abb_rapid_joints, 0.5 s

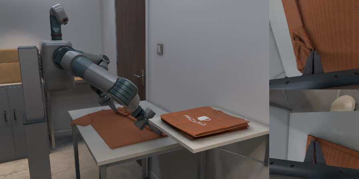R joints 57 67 -100 123 4 -56 1, 561 -362 831, 69 0 -72, -72 0 -69, 4. L joints 79 27 -130 137 -161 89 36, 462 138 839, 56 0 -83, -83 0 -56, 3. Torso joints 775. Base. Camera -120 -1531 1411, 40 89 -23, 91 -41 -1
T_ROB_R: MoveAbsJ [56.8,67.0,-99.8,123.3,4.4,-55.9,1.2], vmax, fine, tool0;
T_ROB_R: g_MoveTo 4.2;
T_ROB_L: MoveAbsJ [78.8,27.4,-129.6,136.6,-160.5,89.0,36.4], vmax, fine, tool0;
T_ROB_L: g_MoveTo 2.7;
Set_torso [774.5];
Set_base [0.0,0.0,0.0];

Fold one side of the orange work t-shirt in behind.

T_ROB_R: MoveAbsJ [55.2,67.3,-99.7,123.7,1.6,-56.0,2.8], vmax, fine, tool0;
T_ROB_R: g_MoveTo 0.0;
T_ROB_L: MoveAbsJ [77.1,27.6,-130.8,136.4,-163.4,89.9,36.9], vmax, fine, tool0;
T_ROB_L: g_MoveTo 5.4;
